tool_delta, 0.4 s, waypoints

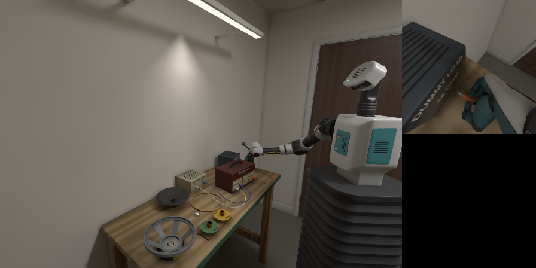R 362 620 1479, -54 83 -17, 35 40 84, 3, tips 18 34 106, 18 58 108, 7 45 62, -10 43 56, -22 42 50. Base. Camera 646, 0 22 98, 100 0 0

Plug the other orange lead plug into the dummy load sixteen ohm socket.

R506501502500500500497t501504498i501494497m500499501r500500500l500500500 B500500500
